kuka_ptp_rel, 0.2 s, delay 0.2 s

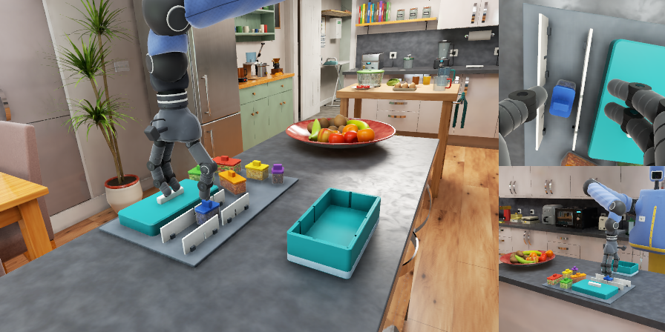R joints 109 -6 -113 74 -71 24 153, 799 239 105, 0 0 -100, 95 31 0, 69, tips 0 -53 177, 15 39 178, -15 39 178. Torso joints 711. Base. Camera 212 581 387, 69 -63 -34, -69 -72 -6

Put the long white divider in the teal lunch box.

PTP_REL {A1 -0.11, A2 -0.21, A3 -0.07, A4 -0.34, A5 -0.18, A6 0.11, A7 0.17}
GRIP(33.6)
SET_thumb({thumb_x 0.0, thumb_y 6.8, thumb_z 0.0})
SET_index({index_x 0.0, index_y -8.1, index_z 0.0})
SET_middle({middle_x 0.0, middle_y -7.6, middle_z 0.0})
